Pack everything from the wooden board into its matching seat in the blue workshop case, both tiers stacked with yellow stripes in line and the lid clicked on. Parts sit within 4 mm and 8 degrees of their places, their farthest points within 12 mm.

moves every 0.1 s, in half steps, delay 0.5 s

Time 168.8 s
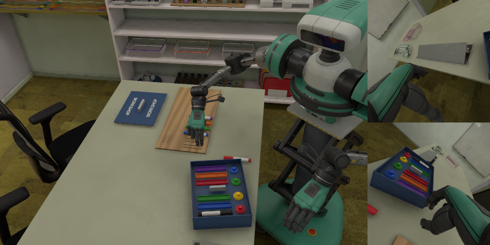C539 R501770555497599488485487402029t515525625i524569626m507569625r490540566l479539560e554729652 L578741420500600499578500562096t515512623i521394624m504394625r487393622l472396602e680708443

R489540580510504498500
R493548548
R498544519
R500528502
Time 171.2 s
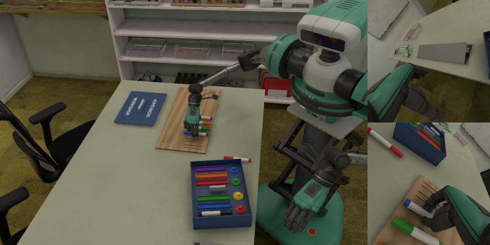C539 R496794588499600500480500402013t515531625i524559626m507559626r490540566l479539560e569735657 L578741420500600499578500562096t515512623i521394624m504394625r487393622l472396602e680708443

R500480500r500500497l500500498
R500460498l500500498
R499432494
R501412485500498500500r500501497l500501498
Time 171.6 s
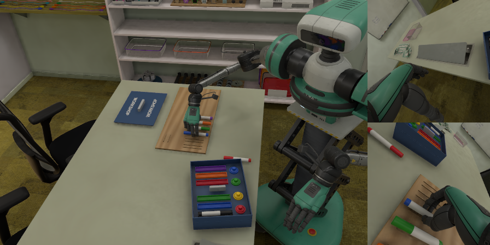C539 R496794588499600500480500402011t515534624i524559625m507560626r490540562l479540557e569735657 L578741420500600499578500562096t515512623i521394624m504394625r487393622l472396602e680708443

R504410458500496500500e470468504
R509424429500494500500
R512452404500492500500r500501499l500501498
R515478391500492498500
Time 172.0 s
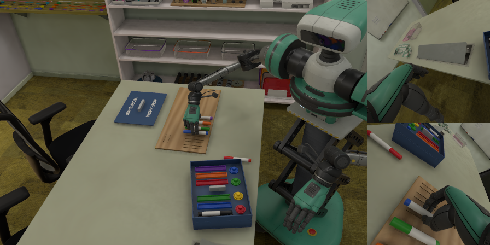C539 R496786588499600500480499402011t515533625i524559625m507560626r490540559l479540554e568734658 L578741420500600499578500562096t515512623i521394624m504394625r487393622l472396602e680708443

R516494393
R513498402498496500500r499502499e446498455
R513500400498496500500e461546438
R515502389498494500500
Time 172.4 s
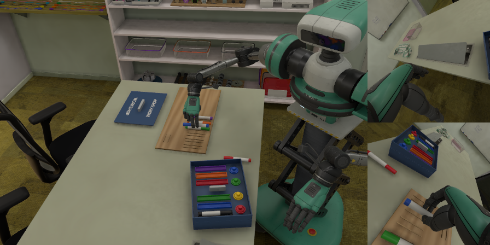C539 R497772577498600500483500401011t515533625i524559625m507560626r490541557l478541552e560726657 L578741420500600499578500562096t515512623i521394624m504394625r487393622l472396602e680708443

R516500383498494500500
R517498380498494500500
R516498383498494500500
R516498385498494502500
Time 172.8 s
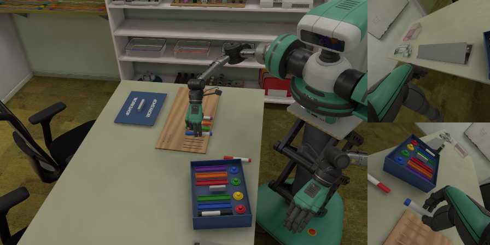C539 R501770554499600501487500401011t515533625i524559625m507560626r490543556l478542551e548725648 L578741420500600499578500562096t515512623i521394624m504394625r487393622l472396602e680708443

R516498385498494502500
R518498384498494500500
R516500385500494500500
R517500387500494502500
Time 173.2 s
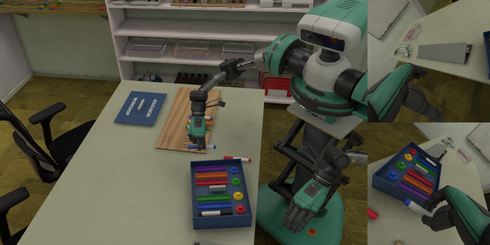C539 R504770530500600500492500400011t515533625i524559625m507560626r489543556l478542550e541738627 L577741420500600499578500562096t515512623i521394624m504394625r487393622l472396602e680708443

R517500387498494502500
R517500387498494500500
R515504389498496500500
R514508395498496500500
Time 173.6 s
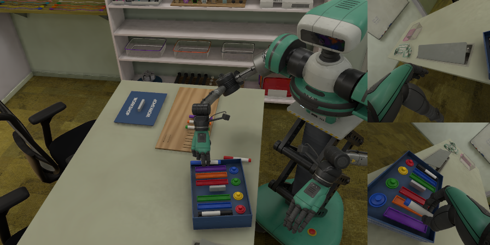C539 R507770505500600500496500400011t515533625i524559625m507560626r489543556l478542550e538742604 L578741420500600499578500562096t515512623i521394624m504394625r487393622l472396602e680708443

R511518418498496502500
R506528448
R502526477498500500500
R499514494
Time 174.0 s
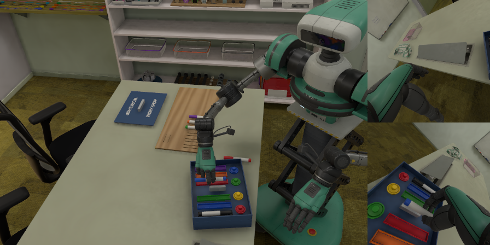C539 R510770485500600501500501400011t515533625i524559625m507560626r489543556l478542550e539739582 L578741420500600499578500562096t515512623i521394624m504394625r487393622l472396602e680708443

hold
hold
R500502502
R500510500
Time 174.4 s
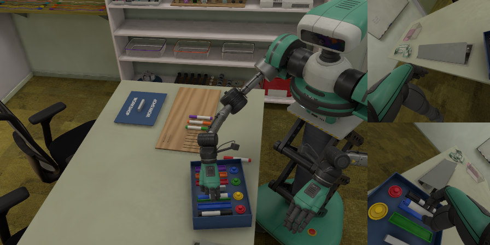C539 R512774469499600501502501400011t515533625i524559625m507560626r489543556l478542550e542736570 L578741420500600499578500562096t515512623i521394624m504394625r487393622l472396602e680708443

R500520500
R500526500
R500524500
R500520500
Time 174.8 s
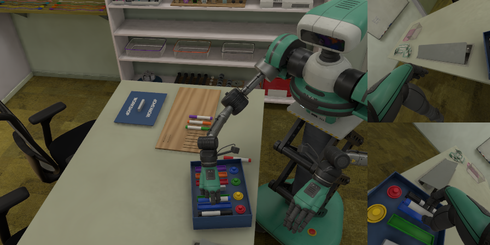C539 R512775469499600500502500400011t515533625i524559625m507560626r489543556l478542550e542736570 L578741420500600499578500562096t515512623i521394624m504394625r487393622l472396602e680708443

R500516500t502512496i498494498m499494497
Rt501504499i499498499m500498499
Rt500499500i500501500m500501500
Rt500499500i501501500m500502500
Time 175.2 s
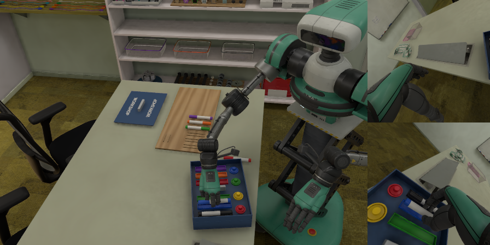C539 R512779469499600500502500400011t515533625i524559625m507560626r489543556l478542550e543737570 L578741420500600499578500562096t515512623i521394624m504394625r487393622l472396602e680708443

Rt500499500i501502500m500502500
Rt500498500i500502500m500502500
Rt500496500i500504500m500505500r500499501l500499501
Rt500497500m500504500r500499502l501497503
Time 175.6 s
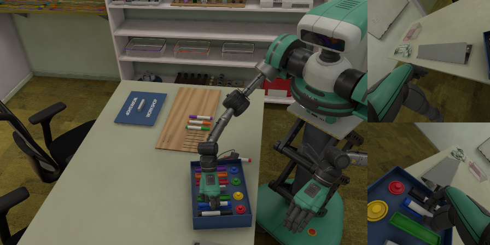C539 R512782469499600500502500400012t515532625i524560625m507560626r489543556l478542550e543738569 L578741420500600499578500562096t515512623i521394624m504394625r487393622l472396602e680708443

Ri499502500m500502500r500498506l500499504
Rr500499504l501498504
R500496502t500499500i499502500m500501500r501497504l501499505
R500478502t500497500i500504500m500503500r500499505
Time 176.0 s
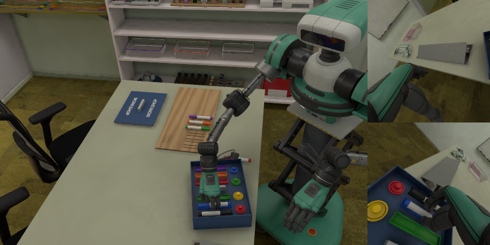C539 R512782469499600500502500400017t515530625i525562625m507562626r489543556l478542550e543738569 L578741420500600499578500562096t515512623i521394624m504394625r487393622l472396602e680708443

R499462506l500501503
R495462536500502500500r500501503l500500502
R492476575500504500500
R489488602500504500500
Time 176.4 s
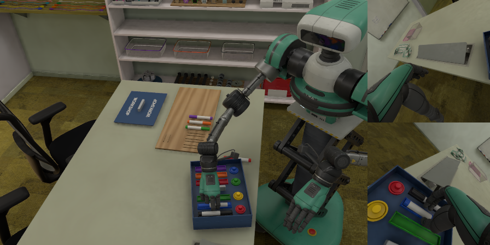C539 R512782469499600500502500400022t515528625i524565626m507566626r490541561l478539555e543738570 L578741420500600499578500562096t515512623i521394624m504394625r487393622l472396602e680708443

R487494613500506498500
R488500616502506498500
R488500616502506498500
R488500616500504500500
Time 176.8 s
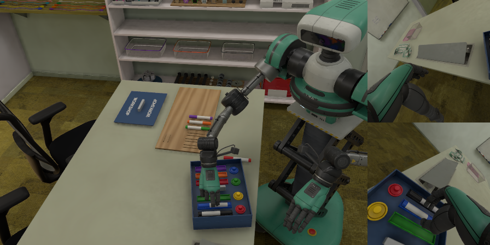C539 R511775476499600500501500400028t515525625i524569626m507568626r490540566l478539559e541739577 L578741420500600499578500562096t515512623i521394624m504394625r487393622l472396602e680708443

R488500616500504500500e504490613
R488500616502506498500
R486500617502506498500
R486502617500506498500
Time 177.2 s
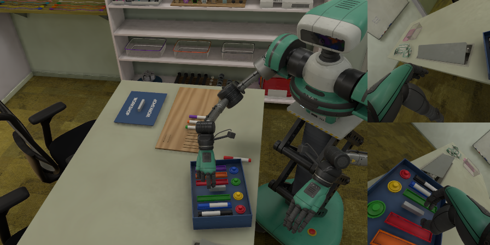C539 R509775497499600500497499400028t515525625i524569626m507568626r490540566l478539559e539744600 L577741420500600499578500562096t515512623i521394624m504394625r487393622l472396602e680708443

R486502619500506500500
R488500618502506500500
R487500613502506498500
R489500592
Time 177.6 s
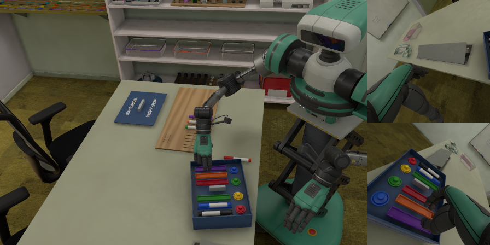C539 R506775524499600500493499400028t515525625i524569626m507568626r490540566l478539559e541741623 L578741420500600499578500562096t515512623i521394624m504394625r487393622l472396602e680708443

R493500569500502500500e510422553
R495500556500502500500e506418542
R494498554502504500500e510436533
R493498560e534498530
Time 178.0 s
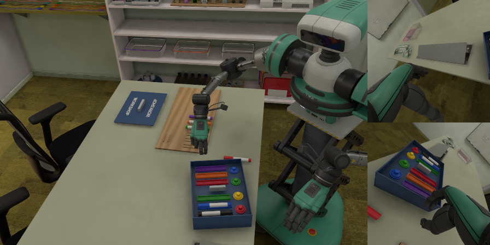C539 R504775545498600499489499401028t515525625i524569626m507568626r490540566l478539559e547729645 L578741420500600499578500562096t515512623i521394624m504394625r487393622l472396602e680708443

R494500574502504500500e559550529
R491502589
R489502602502506500500
R489502612502506500500
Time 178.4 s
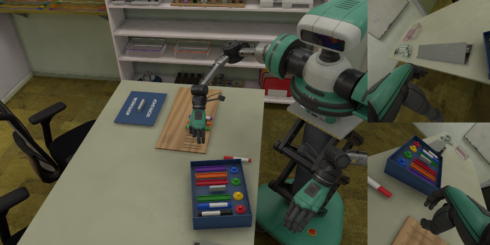C539 R503775559499600499487499401028t515525625i524569626m507568626r490540566l478539559e549713654 L578741420500600499578500562096t515512623i521394624m504394625r487393622l472396602e680708443

R490508614502506500500
R490514604502506500500
R494524573
R497530539
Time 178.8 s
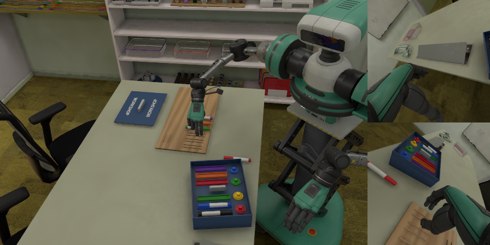C539 R501775574499600499485499401028t515525625i524569626m507569626r490540566l478539559e563724660 L578741420500600499578500562096t515512623i521394624m504394625r487393622l472396602e680708443

R499522515
R499510504
hold
hold
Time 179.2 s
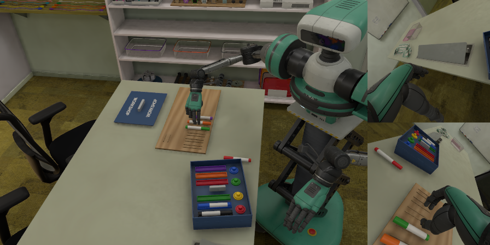C539 R499777597498600499480499402028t515525625i524569626m507569626r490540566l478539559e575730663 L578741420500600499578500562096t515512623i521394624m504394625r487393622l472396602e680708443

R500516498e498496500
R500536498e498500498
R500552498e499506496
R500556500t500504500i500497500m500496500e499512494
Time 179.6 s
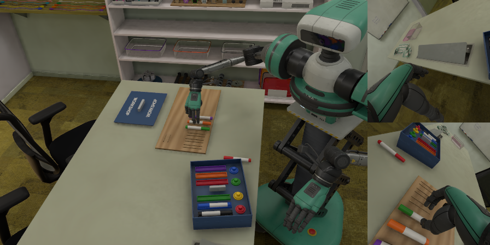C539 R499780599499600500480500402028t515525625i524569626m507569626r490540566l478539559e575731662 L578741420500600499578500562096t515512623i521394624m504394625r487393622l472396602e680708443

R502546500t500507500i500494500m500494500e501510496
R502532500m500494500
R500514500t500506500i500494500m500494500
Rt500505500i500494500m500494500
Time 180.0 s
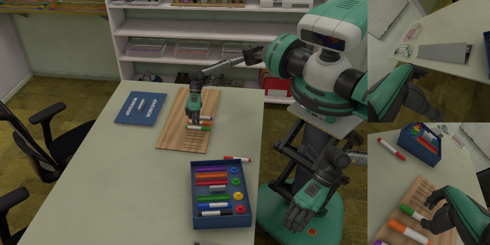C539 R499785599499600500480500402028t515525625i524569626m507569626r490540566l478539559e575731662 L578741420500600499578500562096t515512623i521394624m504394625r487393622l472396602e680708443

R500500500t500500499i500494500m500494500
Rt500503499i500498500m499498499
Rt501509498i499497499m499497498r500500499
Rt502516496i499496498m499495497r500500497l501501498
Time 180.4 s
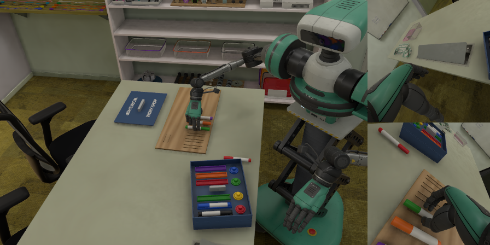C539 R499794599499600500480500402017t515531625i524563626m507563626r490540566l478539559e574733661 L577741420500600499578500562096t515512623i521394624m504394625r487393622l472396602e680708443

Rt502518494i499494497m500493496
Rr500500497l501501497
Ri499492498m500492497r500500497
Rt501516495l500500498
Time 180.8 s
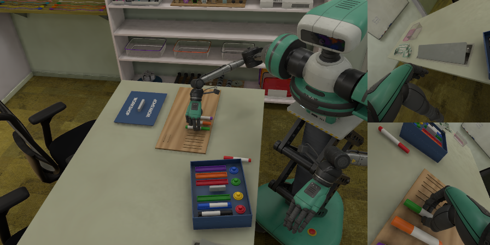C539 R499794599499600500480500402013t515532625i524559626m506560626r490540566l478539559e574733661 L578741420500600499578500562096t515512623i521394624m504394625r487393622l472396602e680708443

Rr500500497l500500498
Re510524488
Rr500501497l500501498e520548476
Re522562465
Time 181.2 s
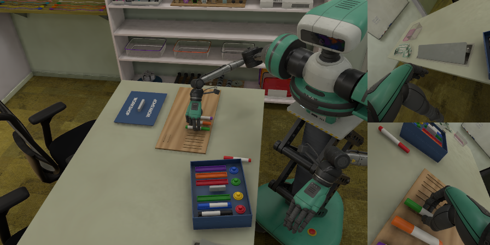C539 R499794599499600500480500402011t515534624i524560625m507560625r490540562l479540557e574733661 L578741420500600499578500562096t515512623i521394624m504394625r487393622l472396602e680708443

Rr500501498l500501498e521560459
Re517550462
Rr499501498l500501498
hold
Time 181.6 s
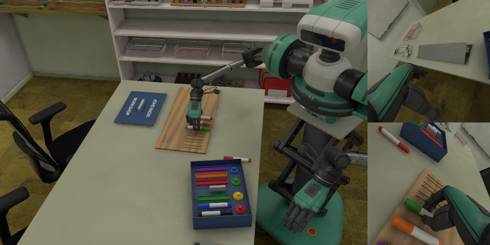C539 R499794599499600500480500402011t515533625i524559626m507559626r490540559l479540554e576737659 L578741420500600499578500562096t515512623i521394624m504394625r487393622l472396602e680708443

hold
R500482498
R500460498
R501430494
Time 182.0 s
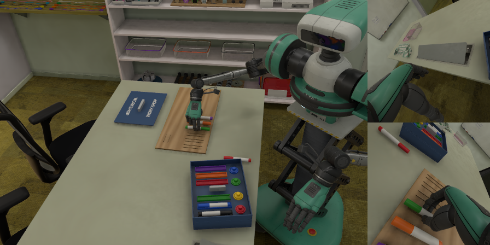C539 R499794599499600500480499402011t515533625i524559626m507559626r490541557l478541552e579747652 L578741420500600499578500562096t515512623i521394624m504394625r487393622l472396602e680708443

R501410484498498498500
R504408458500496498500
R507422429500494500500
R510452404500494500500
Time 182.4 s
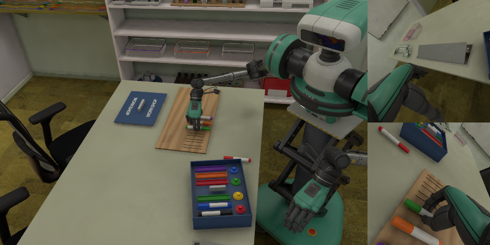C539 R499792599499600500480500402011t515533625i524559626m507559626r490542556l478542551e579746653 L578741420500600499578500562096t515512623i521394624m504394625r487393622l472396602e680708443

R511480390500494500500
R512494384498494500500
R514498383498494500500
R514500383498494500500
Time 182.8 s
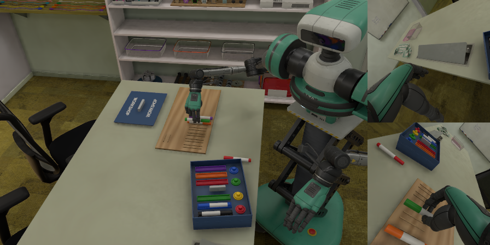C539 R499774593499600500482500402011t515533625i524559626m507559626r490542556l478542551e573743654 L578741420500600499578500562096t515512623i521394624m504394625r487393622l472396602e680708443

R514500381498494500500
R514500381498494500500
R514500381498494500500e457528415
R514500381498494500500
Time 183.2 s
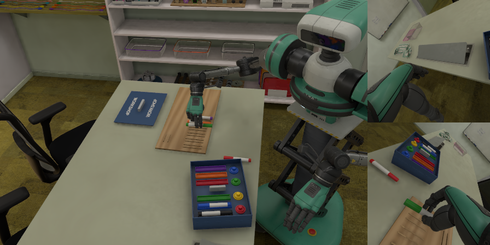C539 R502770568499600500487500401011t515533625i524559626m507559626r490542556l478542551e562740649 L578741420500600499578500562096t515512623i521394624m504394625r487393622l472396602e680708443

R513500379498494500500
R514500381498494500500
R514500381498494500500
R516500383498494502500
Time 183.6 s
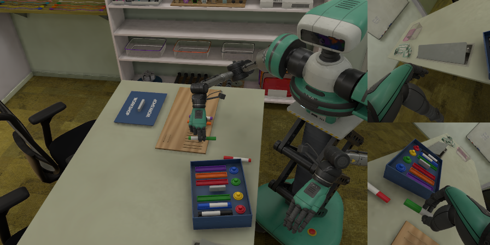C539 R504770547499600501490501400011t515533625i524559626m507559626r490542556l478542551e550743635 L578741420500600499578500562096t515512623i521394624m504394625r487393622l472396602e680708443

R516500383498494502500
R516500381498494500500
R514500381498494500500
R515506387498494500500
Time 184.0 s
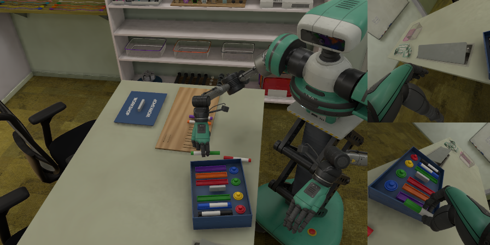C539 R507770523500600500495500400011t515533625i524559626m507559626r490542556l478542551e544747614 L578741420500600499578500562096t515512623i521394624m504394625r487393622l472396602e680708443

R513512398498494502500
R510522425
R506528456498498500500
R503522483t502516495i498492497r500501500
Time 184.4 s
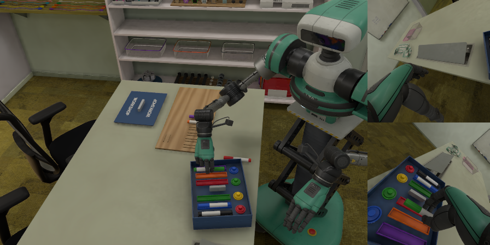C539 R510770499500600500499500400011t515533625i524559626m507560626r490542556l478542551e542746592 L578741420500600499578500562096t515512623i521394624m504394625r487393622l472396602e680708443

hold
hold
hold
R500512500
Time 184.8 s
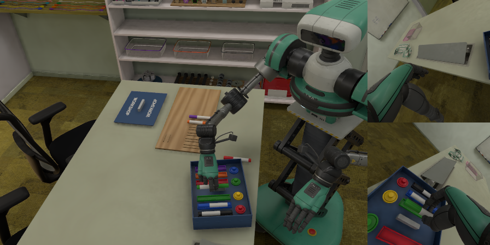C539 R512774480499600500502500400011t515533625i524559626m507560626r490542556l478542551e543743578 L578741420500600499578500562096t515512623i521394624m504394625r487393622l472396602e680708443

R500524498
R500528500
R500524500
R500520500
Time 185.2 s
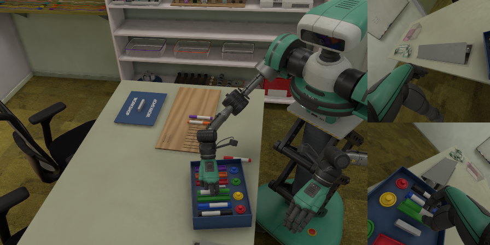C539 R512775479499600500502500400011t515533625i524559626m507559626r490543556l478542551e544743578 L578741420500600499578500562096t515512623i521394624m504394625r487393622l472396602e680708443

R502516500t501512497i499494498m499494498
R502508500t500504499i500498499m500498499
Rt500499500i500501500m500501500
Ri500502500m500502500
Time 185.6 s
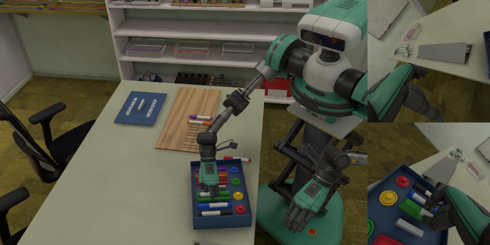C539 R512780479499600500502500400011t515533625i524559626m507559626r490543556l478542551e545744578 L578741420500600499578500562096t515512623i521394624m504394625r487393622l472396602e680708443

Rt500499500i500502500m500502500
R500498500t500498500i500503500m500502500
Rt500496500i500505500m500505500r500499502l500499501
Ri500504500r500499504l501498503
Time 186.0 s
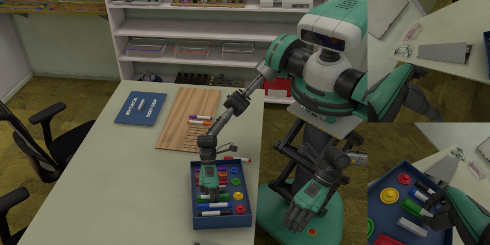C539 R512782479499600499502499400012t515532625i524559625m507559626r490543556l478542551e545745578 L578741420500600499578500562096t515512623i521394624m504394625r487393622l472396602e680708443

Rt500499500l501498506
R500496500r500499506l501498504
R500478500t500497500i500503500m500503500l500500502
R497460507500502502500r500499505l500500502
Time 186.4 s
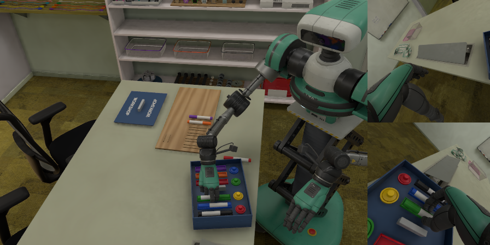C539 R512782479499600499502499400019t515529625i524563626m507563626r490542556l478542551e545745578 L578741420500600499578500562096t515512623i521394624m504394625r487393622l472396602e680708443

R492462540500504500500r500500502
R485476578500506500500r500500502
R479490604500506500500l500500502
R479496614500508500500
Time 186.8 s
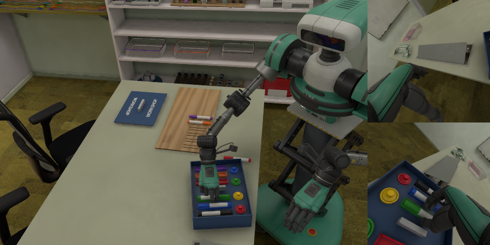C539 R512782479499600500502500400023t515528625i524566626m507566626r490541562l479539556e545744578 L578741420500600499578500562096t515512623i521394624m504394625r487393622l472396602e680708443

R488500618502508498500
R499500618502508498500
R519500617502508498500l501500500
R538500611500510500500
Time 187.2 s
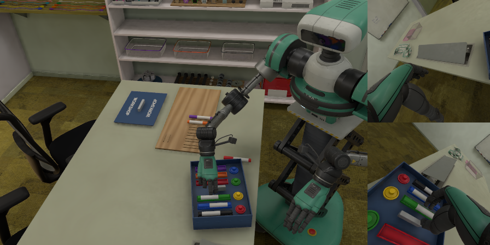C539 R509775492498600499499499400029t515525625i524568626m507569626r490541566l478539558e543747590 L578741420500600499578500562096t515512623i521394624m504394625r487393622l472396602e680708443

R560500598500510500500
R580500584502508498500
R595500569502508498500e548490590
R603502559502508498500
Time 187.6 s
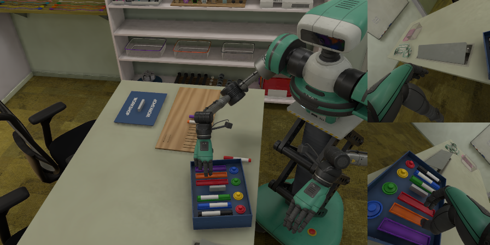C539 R508775513499600499494499400029t515525625i524568626m507569626r490541566l478539559e545749613 L578741420500600499578500562096t515512623i521394624m504394625r487393622l472396602e680708443

R602512552502510498500
R590522546502508498500
R561534531500506500500
R532538516500504500500
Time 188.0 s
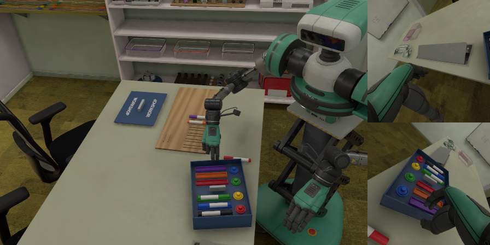C539 R524775534498600499486499401029t515525625i524568626m507569626r490541566l479539559e554747635 L578741420500600499578500562096t515512623i521394624m504394625r487393622l472396602e680708443

R511526506
R502510502
hold
hold
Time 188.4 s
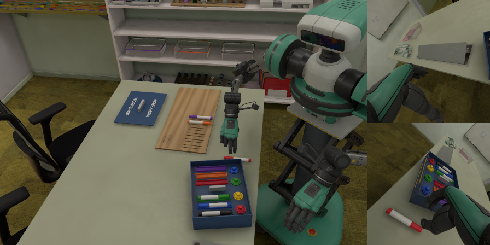C539 R542779543499600499481499402029t515525625i524568626m507569626r490541566l479539559e565744648 L578741420500600499578500562096t515512623i521394624m504394625r487393622l472396602e680708443

R500518500
R500538500502500500500
R500554500
R500556498t500505500i500496500m499496500
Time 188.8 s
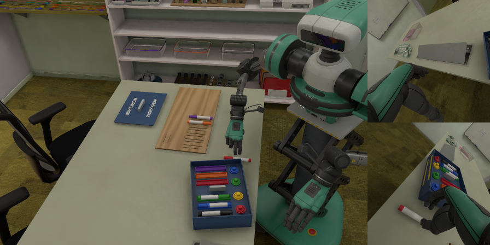C539 R543783543499600499480499402029t515525625i524568626m507569626r490541566l479539559e567744649 L578741420500600499578500562096t515512623i521394624m504394625r487393622l472396602e680708443

R500548500t500507500i500494500m499494500
R500532500t500507500i500494500m500494500
R500514500t500507499i500494499m500493499
Rt500506499i500494499m500494499
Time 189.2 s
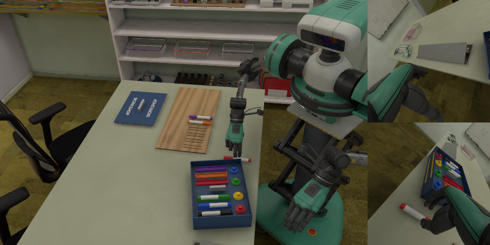C539 R543789543499600500480500402029t515525625i524568626m507569626r490541566l479539559e569746648 L578741420500600499578500562096t515512623i521394624m504394625r487393622l472396602e680708443

Rt500501499i500497500m500499499
R500500502t501506498i499498500m500498499
Rt502512496i499497499m500496498r500500497l500500498
Rt502516495i498494498m500493497
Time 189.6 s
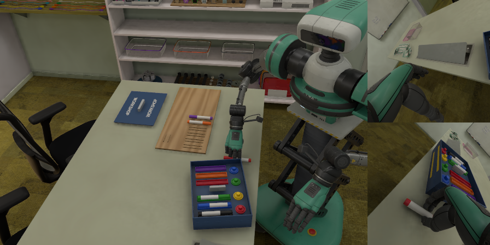C539 R543797543499600500480500402015t515532625i524562625m506562626r490541566l479539559e571747648 L578741420500600499578500562096t515512623i521394624m504394625r487393622l472396602e680708443

Rr500500497l501500497
Ri499493497r500500497
Rl501501498
Rm499493497r500500497l500500498
